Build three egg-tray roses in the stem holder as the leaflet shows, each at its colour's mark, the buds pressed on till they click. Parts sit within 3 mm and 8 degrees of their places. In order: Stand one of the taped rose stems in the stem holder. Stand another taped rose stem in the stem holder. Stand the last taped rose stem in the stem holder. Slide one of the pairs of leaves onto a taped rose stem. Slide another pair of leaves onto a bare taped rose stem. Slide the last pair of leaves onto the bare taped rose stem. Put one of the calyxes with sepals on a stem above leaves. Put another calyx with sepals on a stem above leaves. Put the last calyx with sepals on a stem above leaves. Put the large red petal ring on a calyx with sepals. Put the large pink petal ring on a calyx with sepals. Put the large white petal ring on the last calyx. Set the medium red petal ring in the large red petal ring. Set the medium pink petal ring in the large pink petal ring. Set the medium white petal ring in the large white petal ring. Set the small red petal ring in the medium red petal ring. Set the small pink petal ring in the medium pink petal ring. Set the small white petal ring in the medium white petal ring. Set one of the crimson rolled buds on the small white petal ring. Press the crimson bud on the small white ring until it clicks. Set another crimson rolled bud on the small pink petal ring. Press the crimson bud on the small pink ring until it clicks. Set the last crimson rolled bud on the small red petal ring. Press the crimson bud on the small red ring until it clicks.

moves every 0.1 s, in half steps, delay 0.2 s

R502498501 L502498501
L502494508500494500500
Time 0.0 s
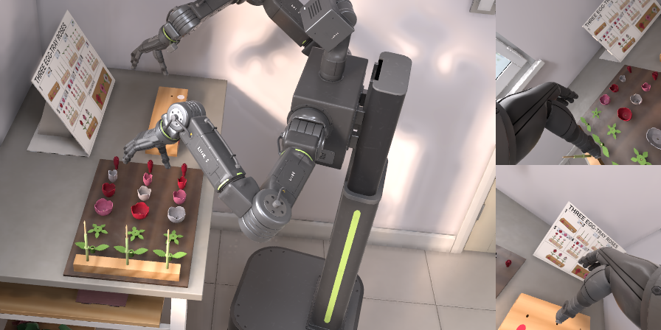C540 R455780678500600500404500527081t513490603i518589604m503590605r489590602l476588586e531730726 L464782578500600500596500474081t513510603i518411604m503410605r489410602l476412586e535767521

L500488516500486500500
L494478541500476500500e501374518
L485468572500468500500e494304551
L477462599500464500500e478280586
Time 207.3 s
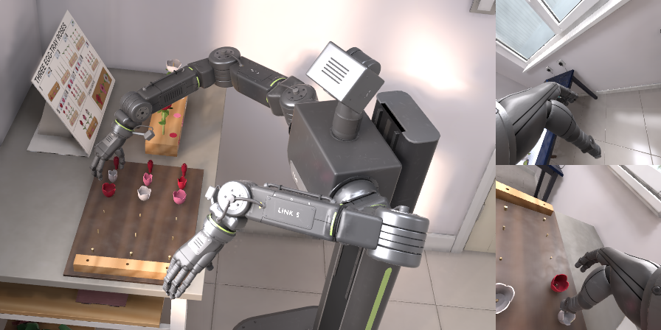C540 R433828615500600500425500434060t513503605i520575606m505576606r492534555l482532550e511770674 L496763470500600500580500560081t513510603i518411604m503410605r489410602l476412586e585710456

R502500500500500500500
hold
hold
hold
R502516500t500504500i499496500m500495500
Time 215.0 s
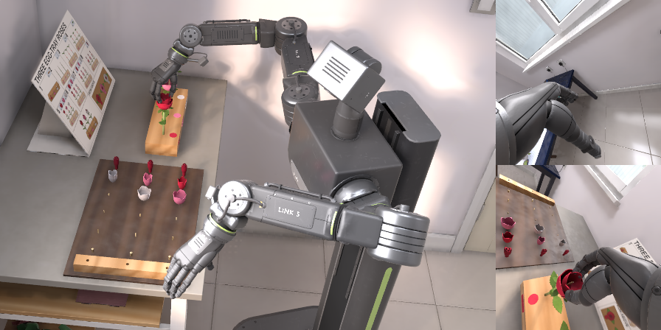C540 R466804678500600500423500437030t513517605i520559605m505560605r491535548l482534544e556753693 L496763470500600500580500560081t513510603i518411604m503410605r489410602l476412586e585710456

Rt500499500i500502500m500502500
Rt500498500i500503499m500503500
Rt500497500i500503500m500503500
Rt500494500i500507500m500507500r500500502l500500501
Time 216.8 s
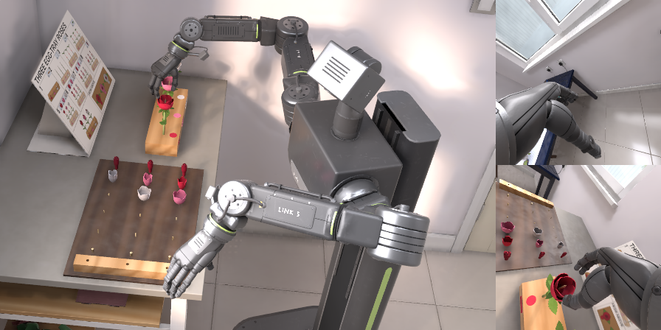C540 R466798677500600500423500437047t513509605i520568605m505569606r492534555l482533550e556752692 L496763470500600500580500560081t513510603i518411604m503410605r489410602l476412586e585710456

R529510402500478500500
R536520380500472500500
R541534368500468500500
R540548366498468500500
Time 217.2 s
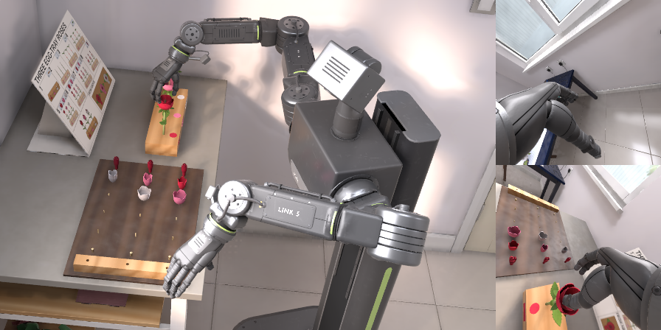C540 R468799669500600500427500432047t513509605i520568605m505569606r492534555l482533550e557752692 L496763471500600500580500560081t513510603i518411604m503410605r489410602l476412586e585710456

R539560368498468500500
R538570373498468500500
R538576375498468500500
R539578377498466499500
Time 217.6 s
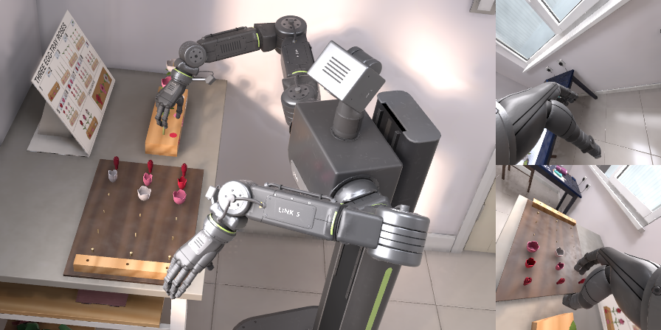C540 R474806648500600500440500420047t513509605i520568605m505569606r492534555l482533550e555752692 L496763470500600500580500560081t513510603i518411604m503410605r489410602l476412586e585710456

R539580377498468499500
R538576379498468500500
R533566395500472500500
R526552415500478500500
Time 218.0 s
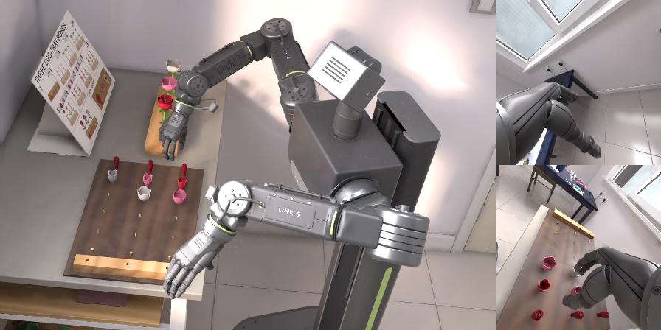C540 R479819628500600500456500410047t513509605i520568605m505569606r492534555l482533550e545755691 L496763470500600500580500560081t513510603i518411604m503410605r489410602l476412586e585710456

R518532448500486500500
R510516473
hold
hold
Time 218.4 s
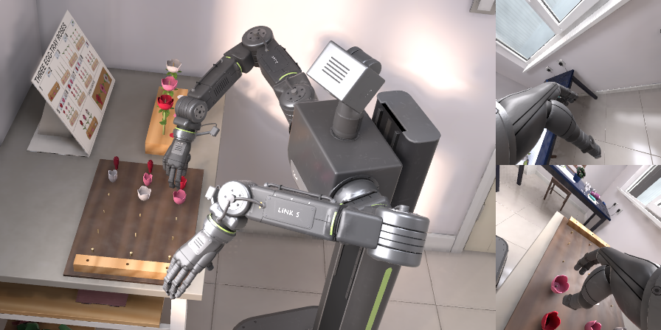C540 R483829613501600500469500405047t513509605i520568605m505569606r492534555l482533550e534760688 L496763470500600500580500560081t513510603i518411604m503410605r489410602l476412586e585710456

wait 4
R500498502
hold
hold
R502500501
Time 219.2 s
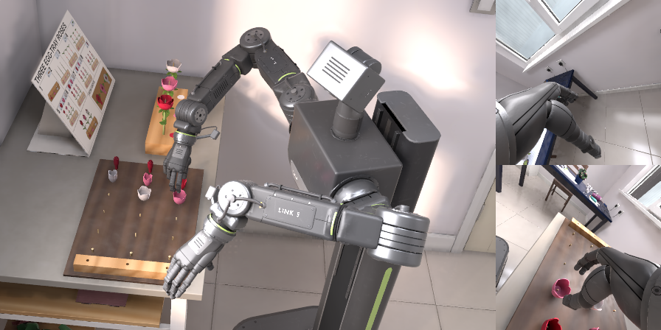C540 R484830611500600500470500405047t513509605i520568605m505569606r492534555l482533550e533761688 L496763470500600500580500560081t513510603i518411604m503410605r489410602l476412586e585710456

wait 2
R504516499500504500500
R503534497500506500500
R503548497500506500500
R502550500500506500500
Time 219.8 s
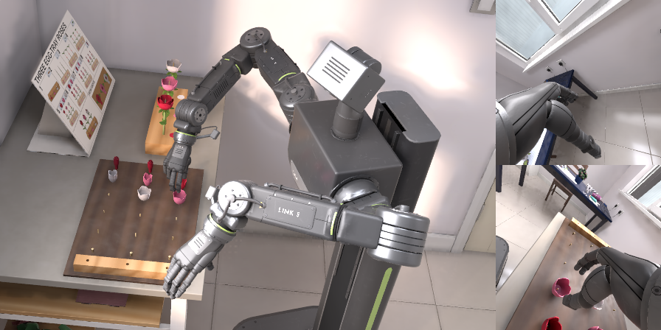C540 R484830612500600500469500405047t513509605i520568605m505569606r492534555l482533550e533761688 L496763470500600500580500560081t513510603i518411604m503410605r489410602l476412586e585710456

R502544500
R502534500
R502522501
hold
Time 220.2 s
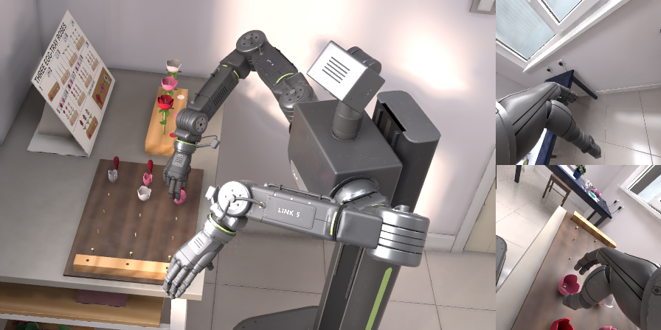C540 R484838611501600500466500406047t513509605i520568605m505569606r492534555l482533550e531763687 L496763470500600500580500560081t513510603i518411604m503410605r489410602l476412586e585710456

hold
hold
hold
Rt500505500i500495500m500495500
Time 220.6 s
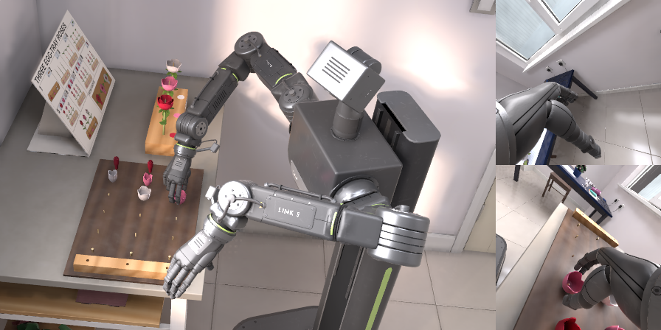C540 R484841612501600500466500406047t513509605i520568605m505569606r492534555l482533550e530764687 L496763470500600500580500560081t513510603i518411604m503410605r489410602l476412586e585710456

hold
R501498498t500505500i500495500m500494500
Rt500504500i500495500m500494500
Rt500505500i500494500m500494500
Ri500494500m500494500
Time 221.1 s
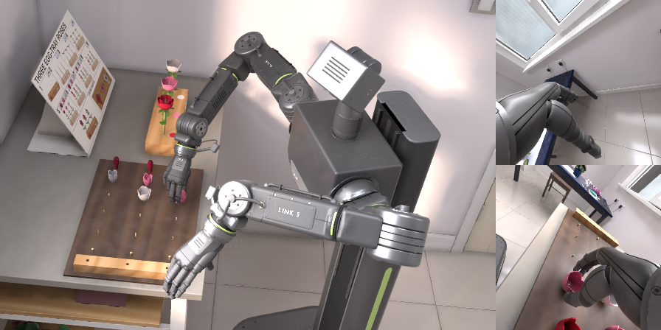C540 R484841611501600500466500406036t513514605i520563606m505563606r492534555l482533550e530764687 L496763470500600500580500560081t513510603i518411604m503410605r489410602l476412586e585710456

Rt500500499i500494500m500499500
Rt500504499i500498499m500498499
Rt501510498i499497499m500496498r500500498l500501498
Rl500500498
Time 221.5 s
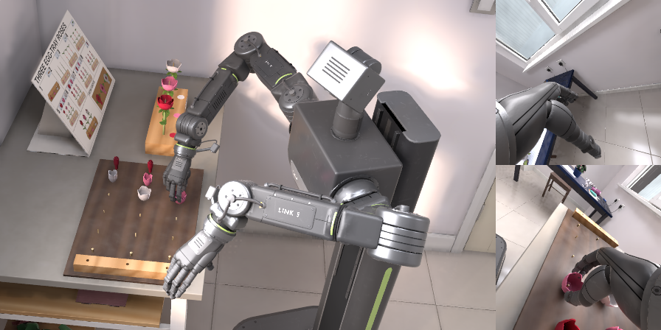C540 R484841611501600500466500406031t513515605i520558606m505559606r492534555l482533550e530764687 L496763470500600500580500560081t513510603i518411604m503410605r489410602l476412586e585710456

R502490501r500500497
R502474501t500508499l501500498
R502460501500504500500i500496499r500500498
R500454502500510500500r500500498l501501498
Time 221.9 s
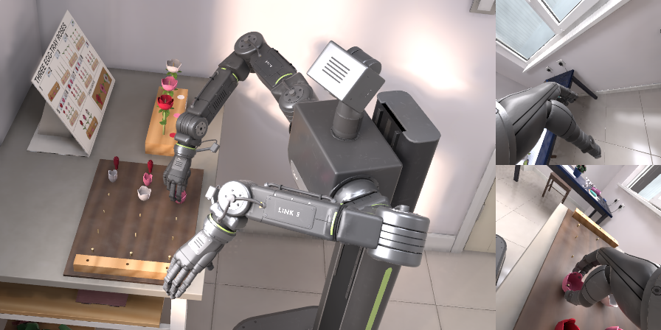C540 R484840611501600500466500406030t513517604i520559605m505559605r492534553l482533548e530764687 L496763470500600500580500560081t513510603i518411604m503410605r489410602l476412586e585710456

R498450509500520500500
R496446524500532500500r500500498l500500498
R494440543500542500500
R491434562500546502500e569466522
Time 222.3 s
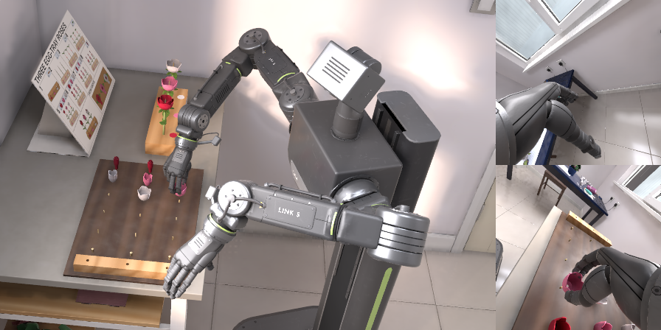C540 R483833612500600500459500409030t513517604i520558605m505559605r492534551l483534546e533762688 L496763470500600500580500560081t513510603i518411604m503410605r489410602l476412586e585710456

R489432571500548502500r500501499l500501499
R490434573498548500500
R489436571498548500500
R489438569500548500500
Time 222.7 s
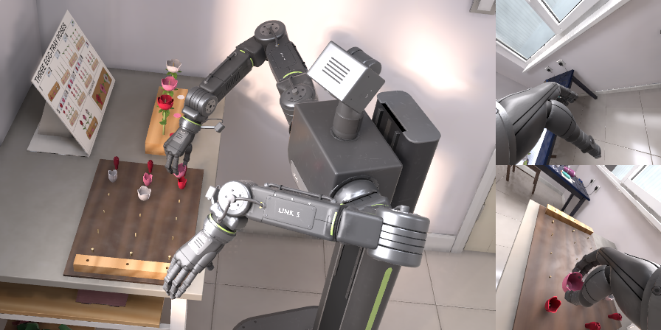C540 R482822622500600500437500422030t513517604i520558605m505559605r492534549l482534544e543756691 L496763470500600500580500560081t513510603i518411604m503410605r489410602l476412586e585710456

R488438567500546500500
R488438567500548500500
R489438569500548500500e550490502
R489438569500548500500
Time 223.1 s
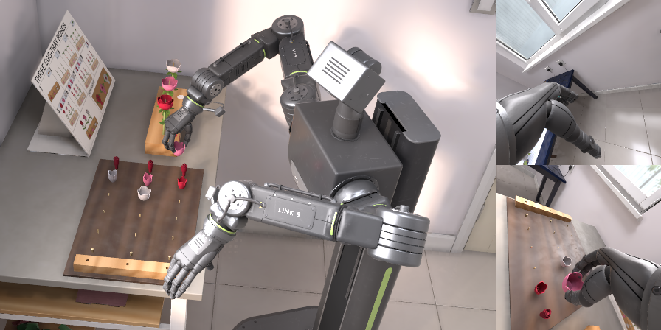C540 R480812633500600499419500442029t513517604i520558605m505559605r492535549l482534544e554751692 L496763470500600500580500560081t513510603i518411604m503410605r489410602l476412586e585710456

R489440569502548500500
R490440568502548500500
R489442569502548500500
R489446571500548500500
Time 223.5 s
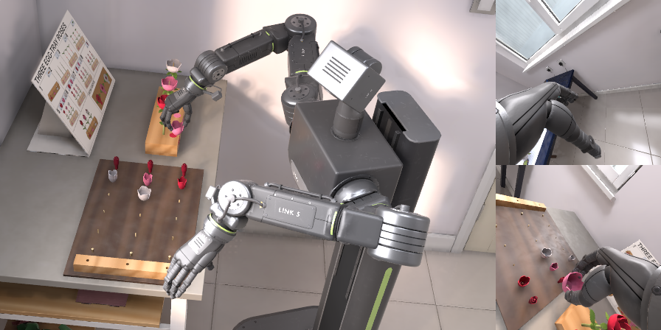C540 R478802645500600499406500466029t513517604i520558605m505559605r492535549l482534544e562749692 L496763470500600500580500560081t513510603i518411604m503410605r489410602l476412586e585710456

R488452573500548500500
R488460575500548500500
R487466578502548501500
R487472580502548501500e504498499
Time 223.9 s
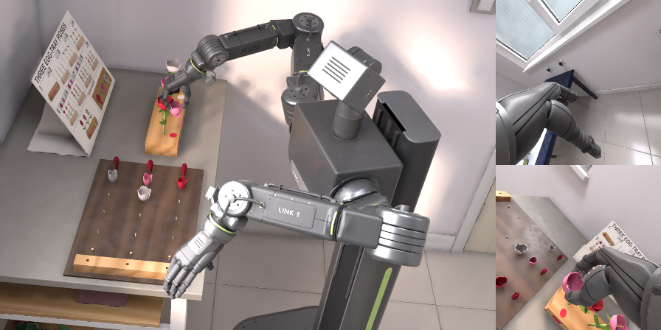C540 R475794657500600499400500493029t513517604i520558605m505559605r492535549l482534544e566748692 L496763470500600500580500560081t513510603i518411604m503410605r489410602l476412586e585710456

R486478582502546501500e500502500
R486484584500546500500
R485490586500548500500
R485496588500548500500
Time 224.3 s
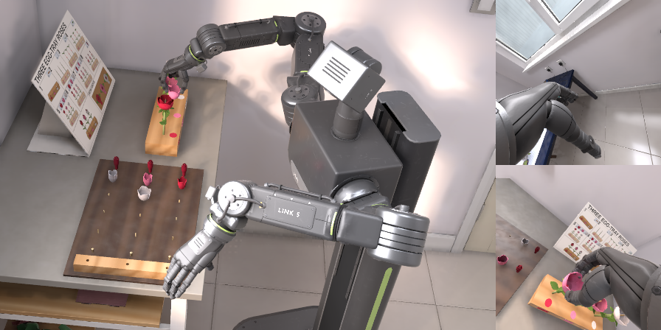C540 R473789670500600500402500520029t513517604i520558605m505559605r492535549l482534544e567747692 L496763470500600500580500560081t513510603i518411604m503410605r489410602l476412586e585710456

R486498590502548500500
R486500590502548500500
R486500590502548500500
R485500588502548501500
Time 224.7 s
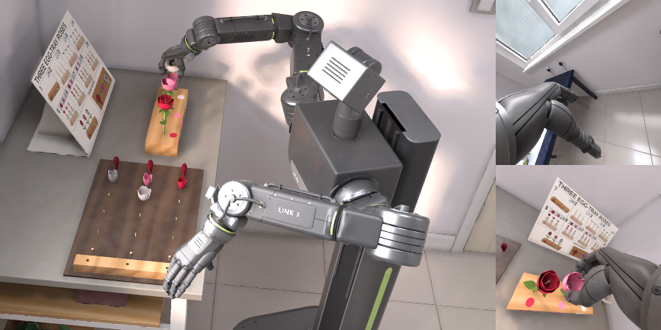C540 R470789685500600499411501546029t513517604i520558605m505559605r492535549l482534544e566747692 L496763470500600500580500560081t513510603i518411604m503410605r489410602l476412586e585710456

R485498580502544501500
R490498566502536501500
R493498545502524500500e481490499
R498500525502514500500
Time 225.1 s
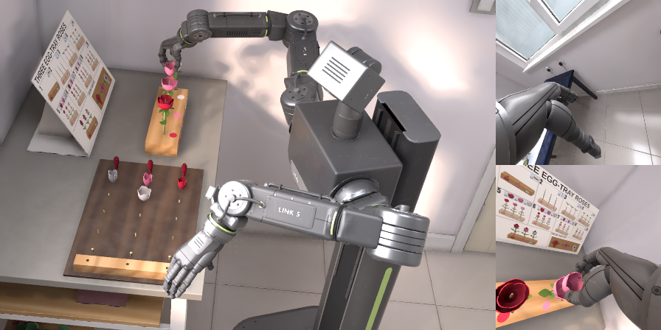C540 R468789699500600499426500568029t513517604i520558605m505559605r492535549l482534544e562747692 L496763470500600500580500560081t513510603i518411604m503410605r489410602l476412586e585710456

hold
hold
hold
hold
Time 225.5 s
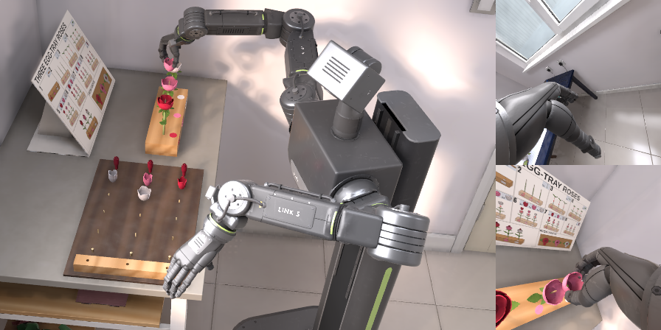C540 R467789704500600500432500574029t513517604i520558605m505559605r492535549l482534544e559745692 L496763470500600500580500560081t513510603i518411604m503410605r489410602l476412586e585710456

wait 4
R501496498
hold
hold
hold
R503510497500504500500
R504522493500510500500
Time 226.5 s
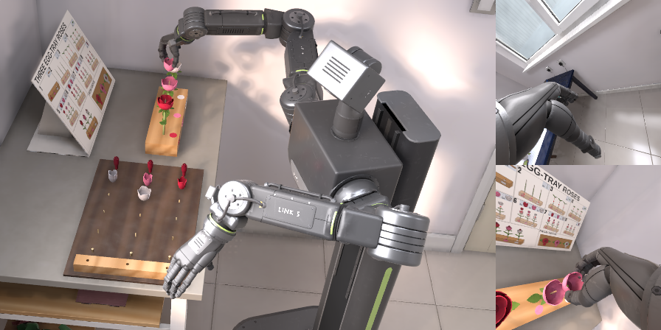C540 R467789704500600500432500574029t513517604i520558605m505559605r492535549l482534544e559745692 L496763470500600500580500560081t513510603i518411604m503410605r489410602l476412586e585710456

R504532491500512500500
R502536491500512500500t502508499r500501499
R503532495
R503526497
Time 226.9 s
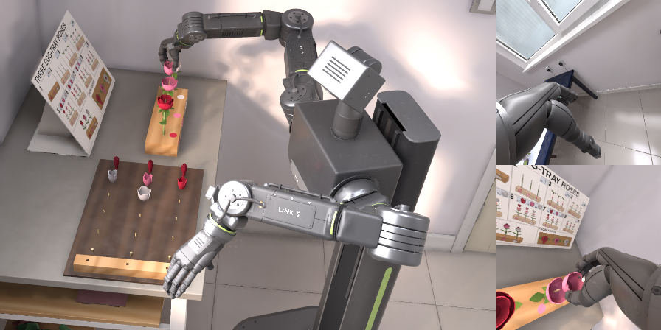C540 R467792703500600500436500577029t513517604i520558605m505559605r492535549l482534544e558745692 L496763470500600500580500560081t513510603i518411604m503410605r489410602l476412586e585710456

R504520499
R504516499
R502514500t499508499
R502514500
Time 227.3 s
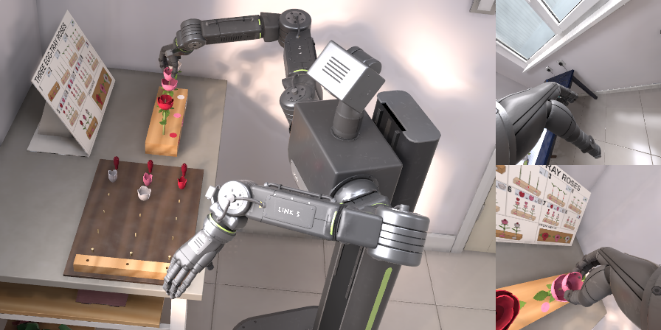C540 R467797702500600500438500578029t514517605i520558605m505559605r492536548l482534544e558746692 L496763470500600500580500560081t513510603i518411604m503410605r489410602l476412586e585710456

R500518500
R500520502
R499522502
R499522504
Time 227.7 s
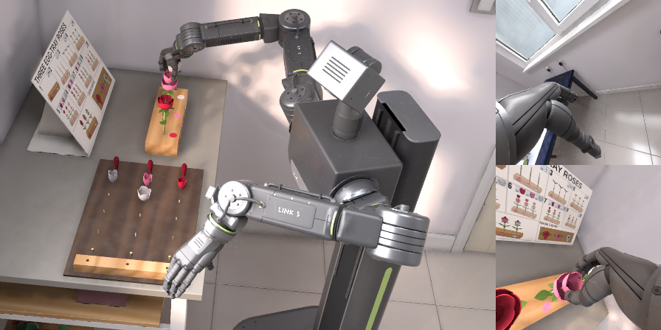C540 R467800702500600500438500578029t513517605i520558605m505559605r492536548l482534544e557746692 L496763470500600500580500560081t513510603i518411604m503410605r489410602l476412586e585710456

R500516502
hold
hold
hold
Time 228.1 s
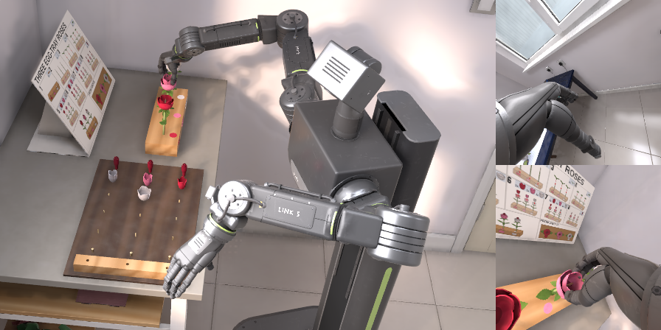C540 R467803703500600500438500578029t513517605i520558605m505559605r492536548l482534544e556746692 L496763471500600500580500560081t513510603i518411604m503410605r489410602l476412586e585710456

Rt500506499i499497499m500497499
Rt500502500i500499500m500499500
Rt500499500i500501500m500501500
Rt500499500i500501500m500501500
Rt500498500i500502500m500502500
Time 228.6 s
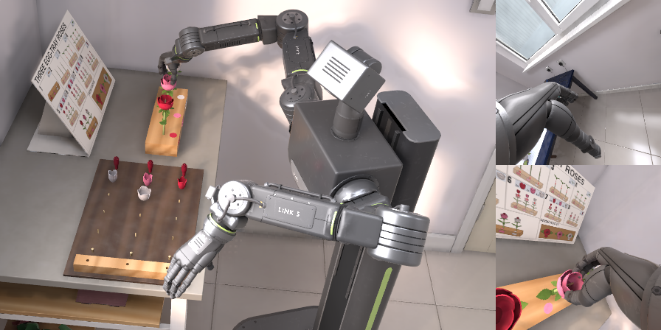C540 R467804703500600500438500578030t513516605i520559605m505559605r492536548l482534544e556746692 L496763470500600500580500560081t513510603i518411604m503410605r489410602l476412586e585710456

Rt500498500i500503500m500503500
Rt500495500i500507500m500506500r500500501l500500501
Ri500508500m500507500r500500503
Rl500499504
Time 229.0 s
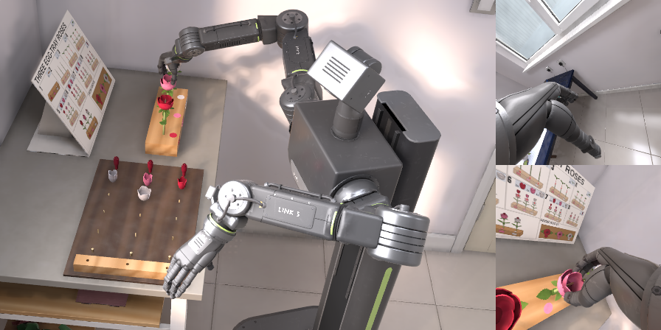C540 R467804703500600500438500578035t513514605i520561605m505562605r492536548l482534544e556746692 L496763470500600500580500560081t513510603i518411604m503410605r489410602l476412586e585710456

Rr500498505l500499504
R502494500r500498503
R502478500r500499503
R502462500l500500501
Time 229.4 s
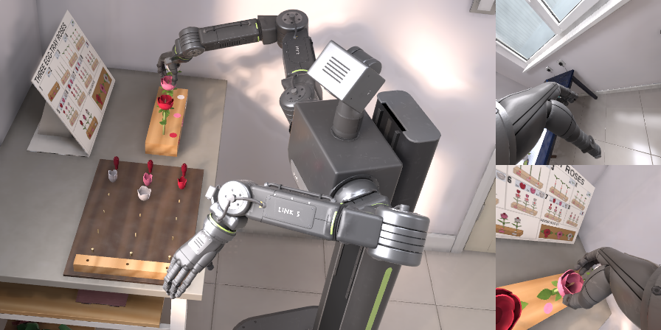C540 R467804703500600500438500578046t513510605i520568605m505568605r492535552l482533547e556746692 L496763470500600500580500560081t513510603i518411604m503410605r489410602l476412586e585710456

R502462500r500500502l500500501
hold
Rl501500501
hold
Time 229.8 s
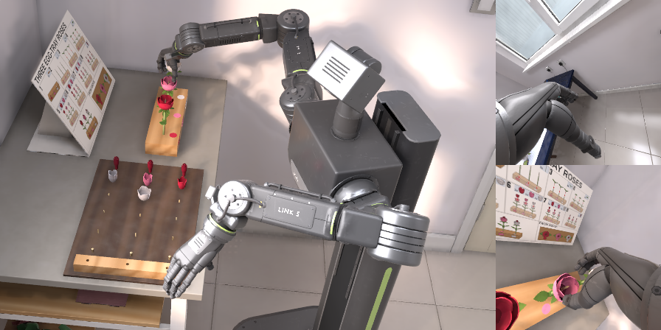C540 R466799703500600500438500578046t513510605i520569605m505569605r492534555l482533549e557746692 L496763470500600500580500560081t513510603i518411604m503410605r489410602l476412586e585710456

hold
R500498469500490502500
R498498436500480502500
R494498396500468500500
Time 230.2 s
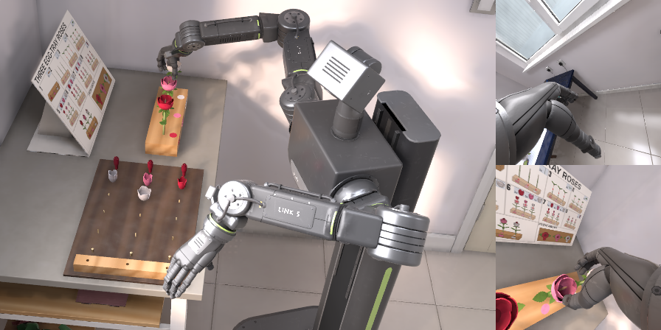C540 R466798703500600500438500578046t513510605i520569605m505569605r492534556l482533550e557746692 L496763471500600500580500560081t513510603i518411604m503410605r489410602l476412586e585710456

R492498372500462500500
R491500358500456500500
R492502354500454500500e469520500
R492510354498452500500
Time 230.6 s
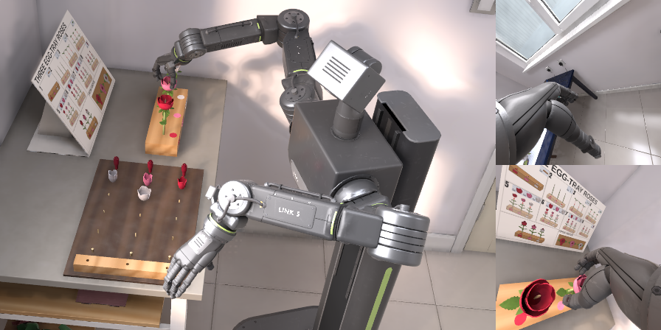C540 R465798687500600500425499566046t513510605i520569605m505569605r492534556l483533550e556746692 L496763470500600500580500560081t513510603i518411604m503410605r489410602l476412586e585710456

R492518354498452500500
R491532358498452500500
R491546360498452499500
R491562366498452499500
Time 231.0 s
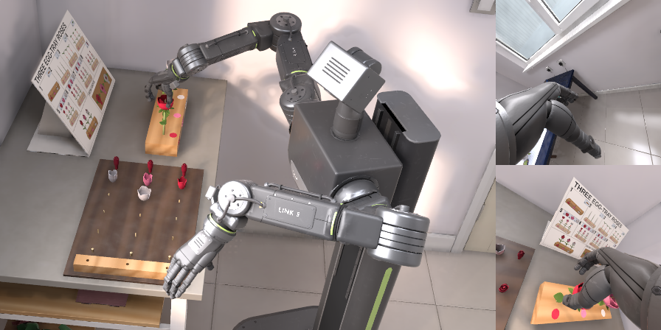C540 R463800663499600501410499544046t513510605i520569605m505569605r492534556l483533550e551749692 L496763470500600500580500560081t513510603i518411604m503410605r489410602l476412586e585710456

R492572372498452500500
R493578376500452500500
R493578376500454500500
R493580376498454500500
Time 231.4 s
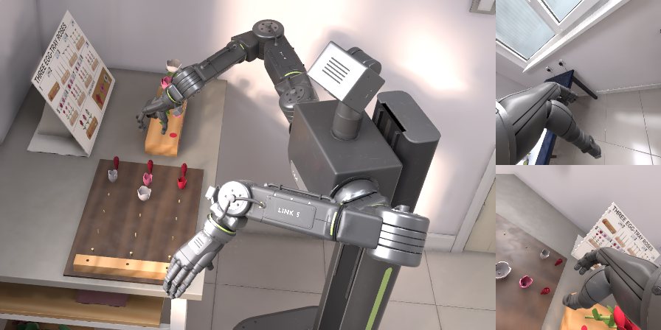C540 R461811641500600500402500519046t513510605i520569605m505569605r492534556l483533550e539755690 L496763470500600500580500560081t513510603i518411604m503410605r489410602l476412586e585710456

R492578380498456500500
R494568396498460500500
R498554418498468500500
R499534449
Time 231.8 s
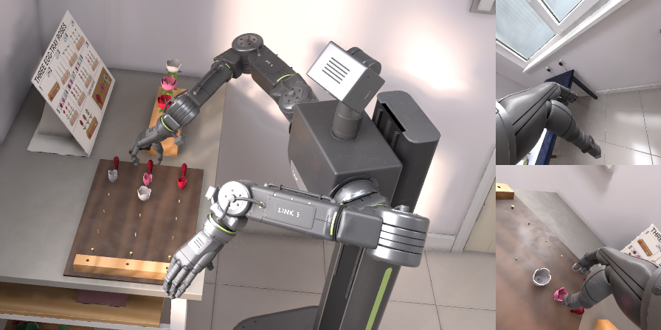C540 R459824621500600500400500493046t513510605i520569605m505569605r492534556l483533550e527765685 L496763470500600500580500560081t513510603i518411604m503410605r489410602l476412586e585710456

R502516475500490502500
hold
hold
hold
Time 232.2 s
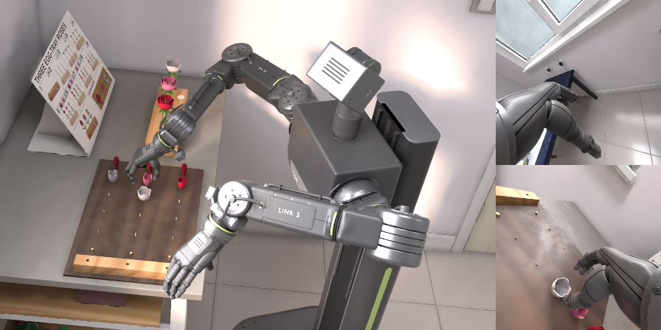C540 R458829613500600500402500481046t513510605i520569605m505569605r492534556l483533550e521771681 L496763470500600500580500560081t513510603i518411604m503410605r489410602l476412586e585710456

hold
hold
R500498502
R500500502
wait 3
R502516500
R500534500500498500500
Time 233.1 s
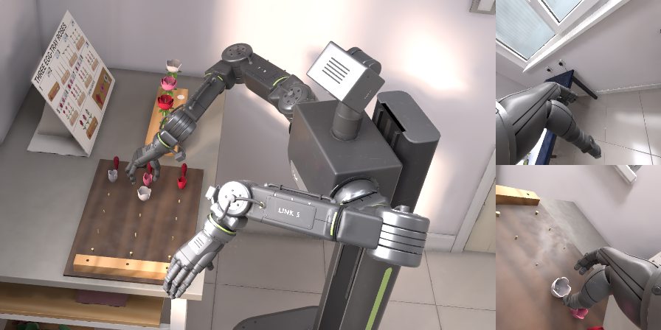C540 R458830613500600500402500481046t513510605i520569605m505569605r492534556l483533550e520771681 L496763470500600500580500560081t513510603i518411604m503410605r489410602l476412586e585710456

R500548498e490508492
R500548500e492512492
R501542498
R504534501
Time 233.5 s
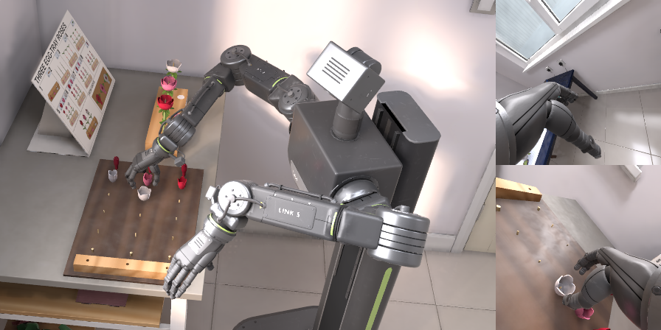C540 R458835613500600500402500480046t513510605i520569605m505569605r492534556l483533550e520772680 L496763470500600500580500560081t513510603i518411604m503410605r489410602l476412586e585710456

R502522500
hold
R502502500
hold
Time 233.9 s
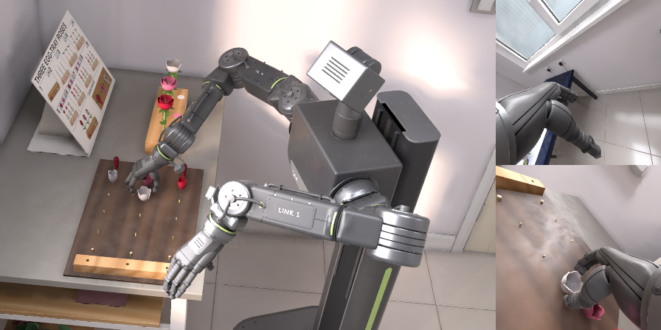C540 R458841613500600500402500480046t513510605i520569605m505569605r492534556l483533550e519774679 L496763470500600500580500560081t513510603i518411604m503410605r489410602l476412586e585710456

hold
Rt500505500i500495500m500495500
hold
Ri500495500m500495500
Rt500504500i500495500m500495500
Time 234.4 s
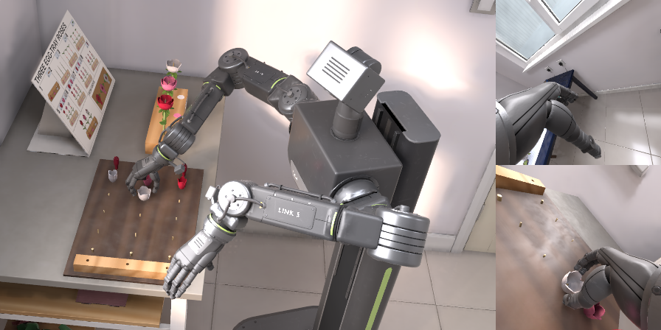C540 R458841613500600500402500480042t513512605i520566605m505566605r492534556l483533550e519774679 L496763470500600500580500560081t513510603i518411604m503410605r489410602l476412586e585710456

Rt500505500i500495500m500495500
Ri500495500m500495500
Rt500500499i500497500m500494500
Rt500504499i500498500m500498499r500500499
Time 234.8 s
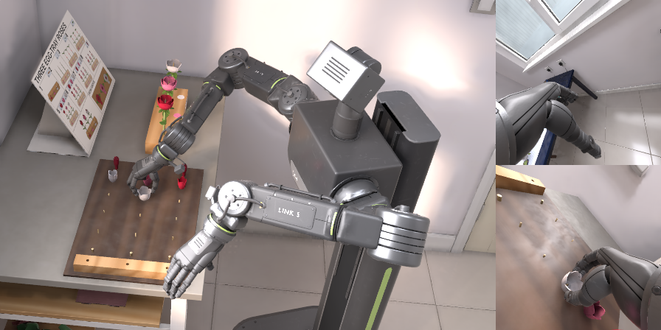C540 R458841613500600500402500480032t513516605i520561605m505560606r492534556l483533550e519774679 L496763470500600500580500560081t513510603i518411604m503410605r489410602l476412586e585710456

Rt500510498i499497499m500497498r500500498l500500498
Rm500498498r500500497
R502490500i499496499m500497499l500500498
R502474500t501508499m500496499r500500498l500500498
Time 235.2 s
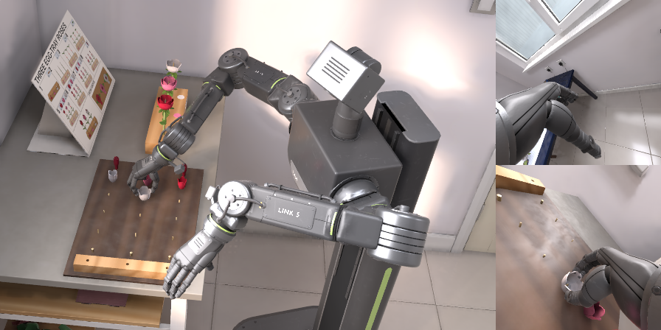C540 R458841613500600500402500480030t513517604i520560605m505559605r492534554l482533549e519774679 L496763470500600500580500560081t513510603i518411604m503410605r489410602l476412586e585710456

R502458501498502500500r500500498
R503446505500508500500r500500498l500500498
R504434524500514500500
R505420552500518500500r500500498l500500498
